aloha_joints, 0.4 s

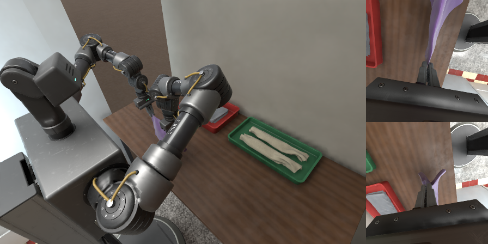R joints 109 -5 -108 105 -68 10 113, 432 24 1071, 6 0 -100, -100 4 -6, 2. L joints 109 42 -111 127 -68 4 -99, 442 242 1072, 6 -11 -99, -100 5 -7, 4. Torso joints 838. Base. Camera 66 -509 1755, 45 57 -68, 73 -68 -9
[1.906, 0.733, -1.942, 2.225, -1.192, 0.062, -1.723, 0.04, 1.906, -0.090, -1.878, 1.839, -1.186, 0.178, 1.966, 0.02, 0.838, 0.000, 0.000, 0.000]

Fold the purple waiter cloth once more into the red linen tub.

[1.907, 0.755, -1.949, 2.185, -1.193, 0.081, -1.873, 0.00, 1.911, -0.117, -1.866, 1.856, -1.191, 0.179, 2.100, 0.00, 0.838, 0.000, 0.000, 0.000]
